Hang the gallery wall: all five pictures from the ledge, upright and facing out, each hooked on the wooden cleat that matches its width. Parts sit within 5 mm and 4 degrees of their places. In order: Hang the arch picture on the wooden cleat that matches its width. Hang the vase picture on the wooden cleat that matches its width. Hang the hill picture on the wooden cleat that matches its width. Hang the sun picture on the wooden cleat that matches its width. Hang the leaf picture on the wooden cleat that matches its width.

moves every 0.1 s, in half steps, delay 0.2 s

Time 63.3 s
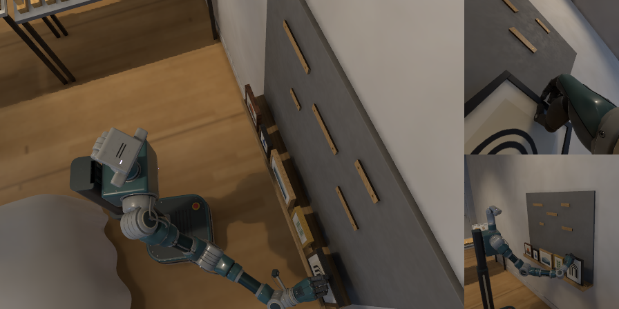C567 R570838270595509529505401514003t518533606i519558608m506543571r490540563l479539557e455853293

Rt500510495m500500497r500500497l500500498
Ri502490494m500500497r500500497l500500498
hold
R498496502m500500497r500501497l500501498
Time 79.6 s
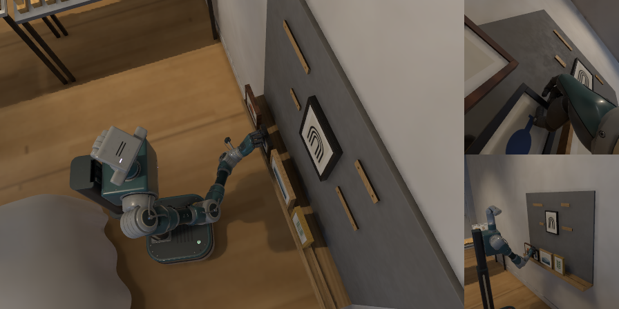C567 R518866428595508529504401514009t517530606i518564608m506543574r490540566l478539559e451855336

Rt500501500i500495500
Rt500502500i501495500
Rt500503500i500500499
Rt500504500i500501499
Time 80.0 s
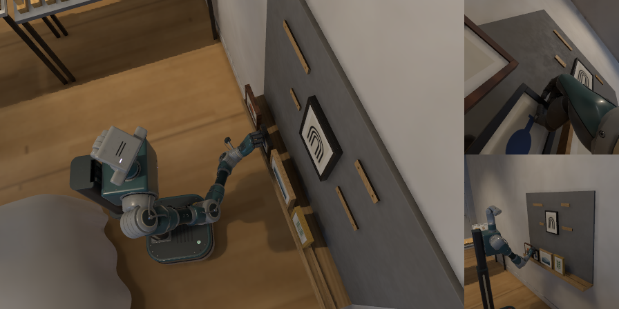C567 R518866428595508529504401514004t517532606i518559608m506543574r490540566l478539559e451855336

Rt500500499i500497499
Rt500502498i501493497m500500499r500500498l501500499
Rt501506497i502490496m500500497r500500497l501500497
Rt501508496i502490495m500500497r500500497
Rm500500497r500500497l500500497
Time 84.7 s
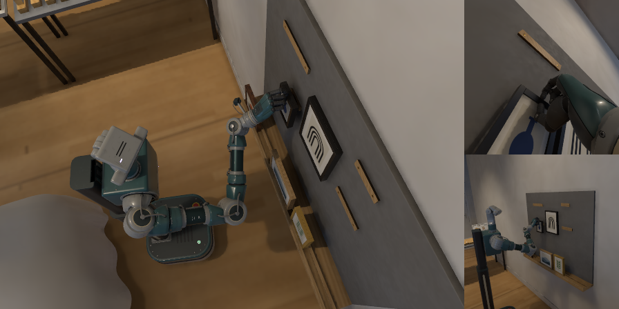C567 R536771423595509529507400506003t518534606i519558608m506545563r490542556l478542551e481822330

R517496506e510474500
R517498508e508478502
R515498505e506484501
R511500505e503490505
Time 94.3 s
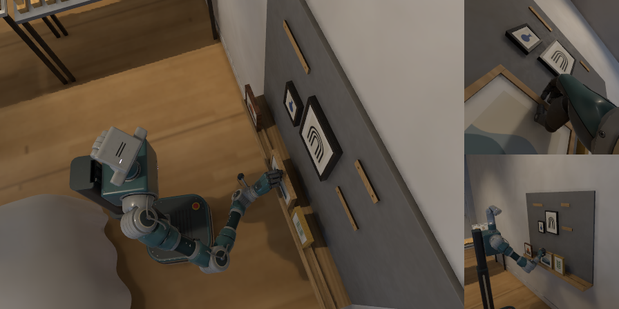C567 R535856377595508530504401514003t517533606i518558608m506544573r490540565l479539559e462844287

Rm500500497r500500497l501500498
Ri502489494m500500497r500500497l501501498
Rt501509495m500500497r500500497l500501498
hold
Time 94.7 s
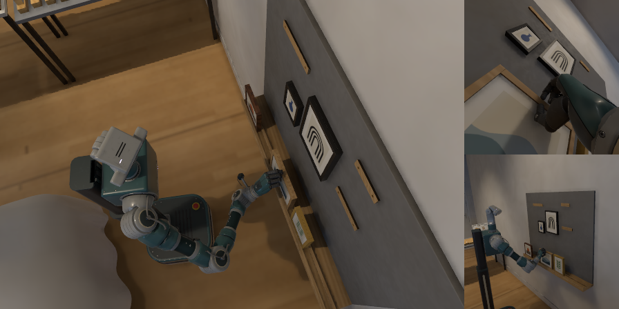C567 R535856377595508530504401514003t517533607i518557609m507544569r490540561l479540556e462844287

Rm500500497r500501497l500500498
hold
Rm500501498l500501498
R497500503
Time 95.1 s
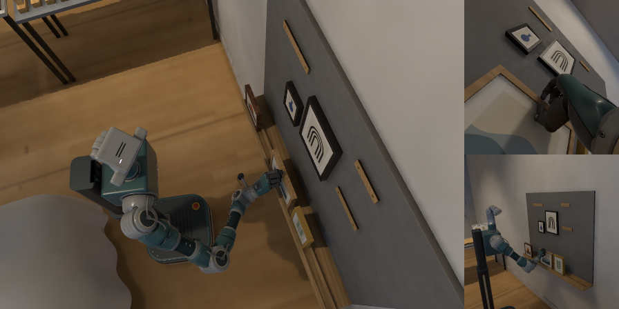C567 R535856377595508530504401514003t518533607i519558609m507544564r491541557l479540553e462844287

Rm500501498r499501499l500501499
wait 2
R497490503r500502499l500500499
R497480503
R500464502
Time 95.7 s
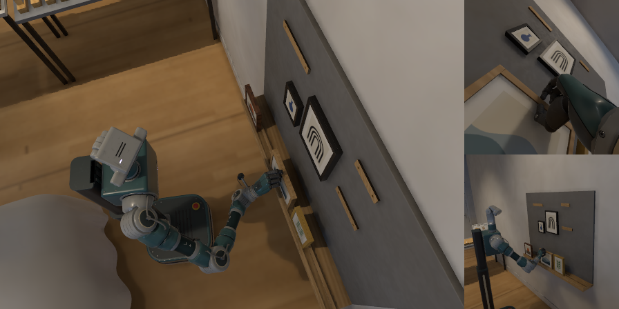C567 R535856377595509530505401514003t518533607i519557609m507545562r490542556l478542551e462844287

R500450500
R498428500502500500500
R498412502504500501500e515474479
R500396502e519468480
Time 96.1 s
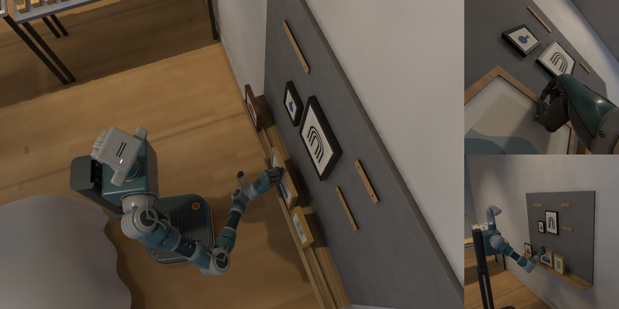C567 R535846377595509530505401514003t518533607i519557609m507545562r490543555l478542551e463842284

R499390504502500500500e520466482
R499384504504500501500e520466486
R496388507504500501500e520468494
R495390515504500501500e523468505
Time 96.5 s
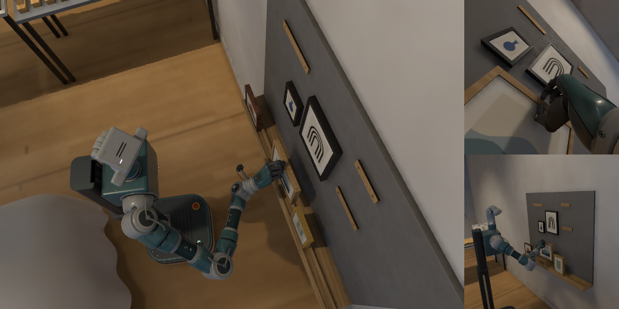C567 R535824378595509530506401512003t518533607i519557609m507545562r490543555l478542551e467835280

R490392528e529470519
R484396544e533474536
R482402555e536474551
R477410567502500500500e537474566
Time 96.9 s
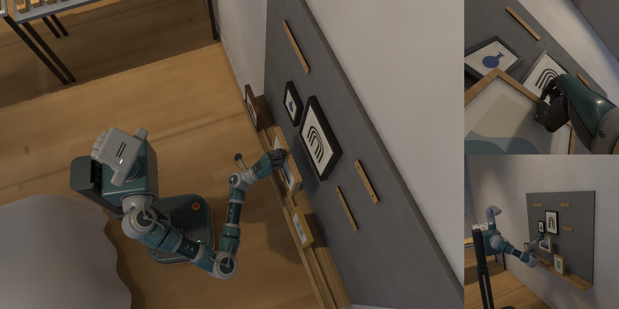C567 R534802383595509530506401510003t517533607i519557609m507545562r490543555l478542551e473829283

R475418574e536474576
R474422580e533474583
R474422580e528470586
R472422580e524464587
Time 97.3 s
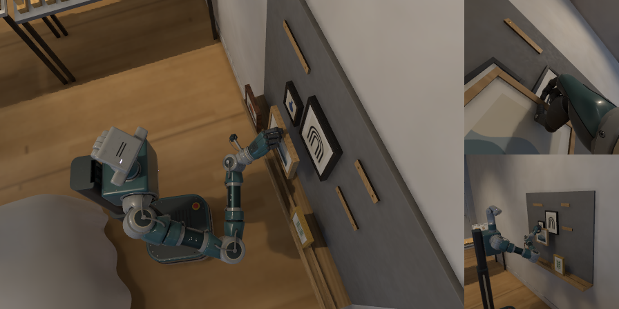C567 R530785397595509530506401509003t518533607i519557609m507545562r490543555l478542551e480824299

R472424580e519460588
R472424580e515458589
R472424580e509454590
R472422580e505444587
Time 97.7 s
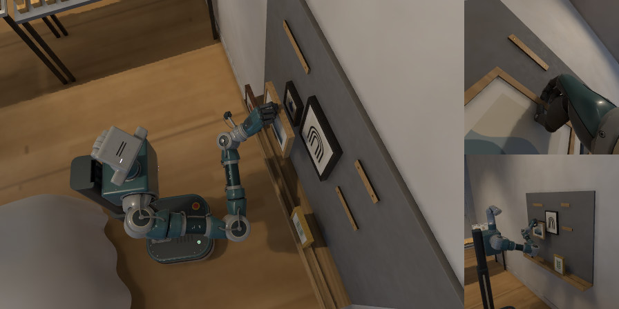C567 R525769414595509530506401509003t518533607i519557609m507545562r490543555l478542551e485816318

R472424578e505420577
R479430569e507398559
R488434555e503396542
R502436537e500402527
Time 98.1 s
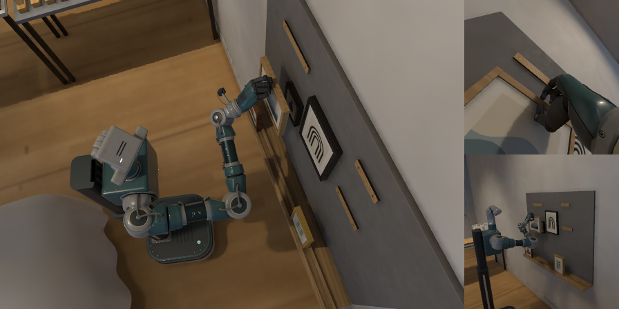C567 R521754430595508530506401509003t518533607i519557609m507545562r490543555l478542551e486800334

R515436524e497404512
R522444513e495418503
R523450507e494432499
R516466503e495452497
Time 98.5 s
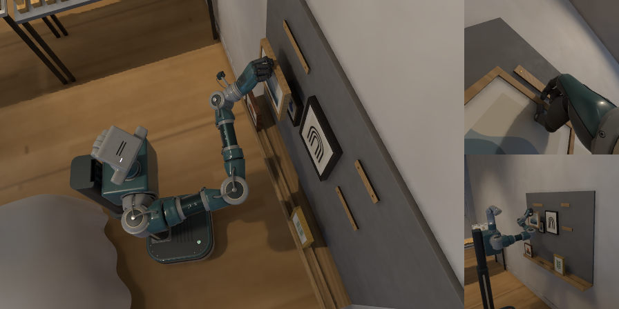C567 R524742436595508530506401509003t518533607i519557609m507545562r490543555l478542551e485780338

R508480502e497470497
R502490500e497478495
R500492500e497480497
hold
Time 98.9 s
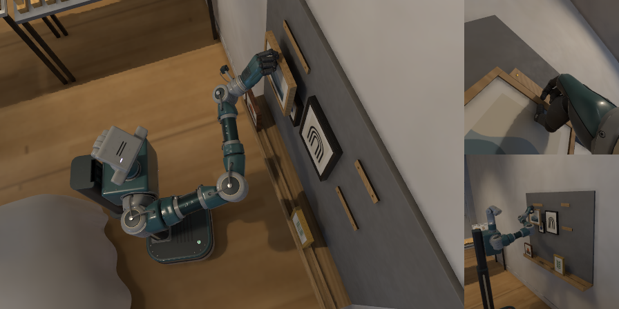C567 R526737437595509530506401509003t518533607i519557609m507545562r490543555l478542551e484772338

hold
hold
hold
hold
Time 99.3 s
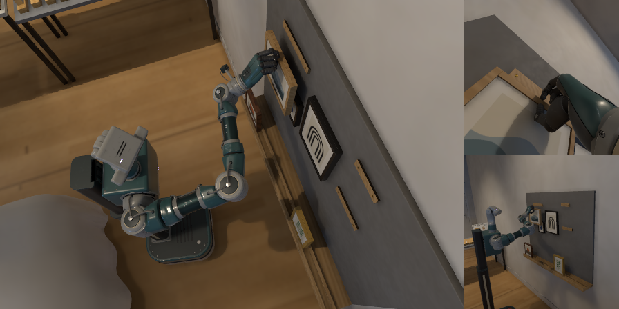C567 R527737437595509530506401509003t518533607i519557609m507545562r490543555l478542551e484771337

R497498495
hold
R497498497
hold
hold
